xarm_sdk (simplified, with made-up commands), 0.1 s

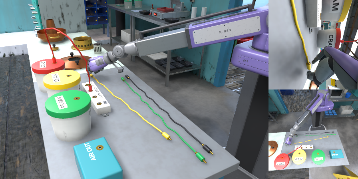R 550 -688 25, -4 -74 -67, 100 -5 0, 12, tips 15 26 122, 15 69 123, 7 36 86, -8 32 78, -18 32 71. Base. Camera 1045 359 521, -54 -70 -47, -80 61 0
arm.set_servo_cartesian([549.5, -687.5, 24.8, 179.7, 48.1, 86.7])
arm.set_gripper_position(106)
arm.move_thumb(15.2, 26.1, 121.7)
arm.move_index(14.9, 69.5, 123.0)
arm.move_middle(6.6, 36.0, 86.5)
arm.move_ring(-8.3, 31.7, 78.3)
arm.move_little(-18.4, 32.1, 70.7)
base.move(0.0, 0.0, 0.0)

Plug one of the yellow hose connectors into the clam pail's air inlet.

arm.set_servo_cartesian([544.4, -687.2, 15.4, 179.7, 48.1, 86.7])
arm.set_gripper_position(110)
arm.move_thumb(14.9, 25.9, 121.7)
arm.move_index(15.1, 69.7, 123.0)
arm.move_middle(6.6, 36.0, 86.2)
arm.move_ring(-8.3, 31.5, 77.3)
arm.move_little(-18.2, 32.2, 71.0)
